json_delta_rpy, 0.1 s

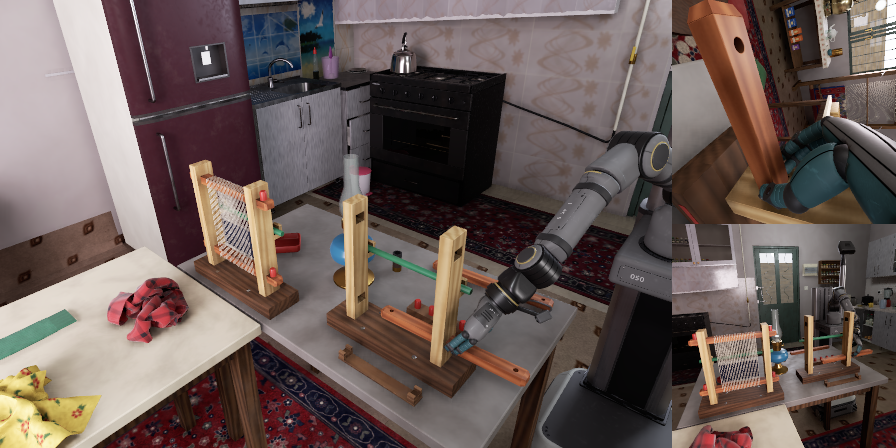R 640 -253 893, -1 -52 -85, 100 -1 0, 21, tips 13 21 104, 18 54 105, 4 55 104. Base. Camera 1281 45 1532, -64 -61 -47, -68 73 -4

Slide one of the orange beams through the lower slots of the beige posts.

{"arm": {"grip": 0.10, "thumb": {"thumb_x": 0.0, "thumb_y": -6.1, "thumb_z": 1.0}, "index": {"index_x": 0.0, "index_y": 4.0, "index_z": 1.0}, "middle": {"middle_x": 0.0, "middle_y": 2.0, "middle_z": 0.5}}}
